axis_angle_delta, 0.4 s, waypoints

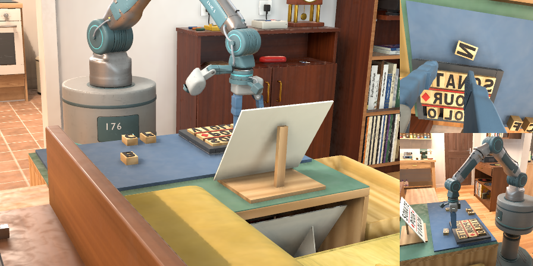R 580 274 81, -1 0 -100, -3 -100 0, 58. Base. Camera 2029 -358 515, -91 32 -28, 33 94 2

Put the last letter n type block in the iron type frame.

position: 4.5 -1.3 -1.5; rotation: 0.02 -0.16 -0.99 2.5
base: 0.0 0.0 0.0
